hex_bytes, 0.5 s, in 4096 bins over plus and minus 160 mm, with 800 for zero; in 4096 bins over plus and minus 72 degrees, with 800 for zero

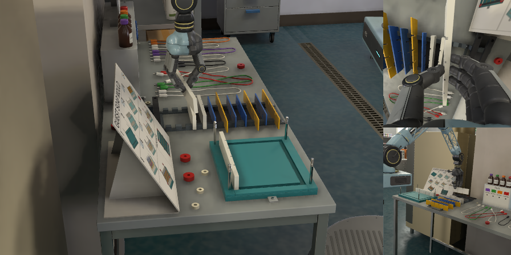R -34 704 1759, -1 100 0, -97 -1 -25, 6, tips 0 -16 175, 30 13 178, 0 13 178, -30 13 178. Base. Camera 1736, -1 44 90, 100 2 0

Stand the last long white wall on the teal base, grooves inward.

BF35D55D87F9817387FFF800800800800800800800800800800800800800800800
